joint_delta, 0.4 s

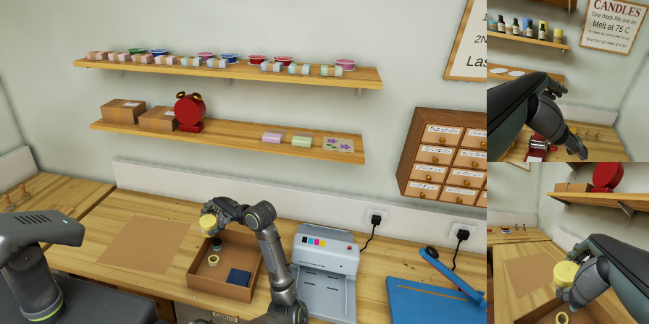R joints 43 28 125 72 -89 27, 568 -109 243, -2 56 -83, 73 58 37, 52, tips 18 22 148, 26 93 149, 5 92 149, -15 85 145, -33 87 130. L joints 33 127 120 69 -107 137, 420 644 567, 63 42 -65, 34 -91 -25, 114, tips 18 13 147, 25 -124 148, 5 -124 149, -15 -125 145, -33 -123 122. Torso joints 675. Camera -191 -450 962, 84 24 -50, 27 -96 0

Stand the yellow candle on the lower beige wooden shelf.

R617513461444524544485t504540487i499474495m501486497r500500500l500500500 L501499500500499499500
